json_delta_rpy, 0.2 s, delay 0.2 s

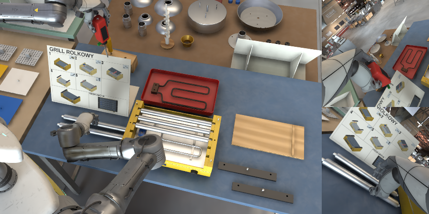R 405 236 68, 14 7 -99, 88 45 16, 34, tips 14 26 134, 25 76 135, 7 76 135, -12 76 132. L 643 299 478, 0 0 -100, -100 0 0, 36, tips 14 -24 134, 26 -75 135, 7 -76 135, -11 -47 60. Base. Camera 148 -504 1280, 38 39 -84, 66 -75 -4

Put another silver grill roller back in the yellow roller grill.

{"right": {"position": {"x": 1.7, "y": 1.3, "z": -16.8}, "rotation": {"roll": 0.0, "pitch": 0.1, "yaw": 0.5}, "grip": 0.33}, "left": {"grip": 0.20}}
